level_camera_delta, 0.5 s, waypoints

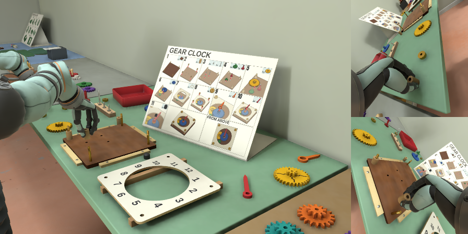R -255 370 874, 0 100 1, 47 -1 88, 11, tips 12 23 104, 18 48 106, 3 45 105. L -560 440 1315, 0 100 0, -97 0 24, 11, tips 13 -26 104, 18 -50 106, 3 -49 105. Base. Camera 461, -1 36 93, 100 2 0

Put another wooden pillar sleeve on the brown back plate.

R510506474499500500489t502507499i499494498m500500500 L500500501500500500489t501492498i499505499m500502499 B500500500
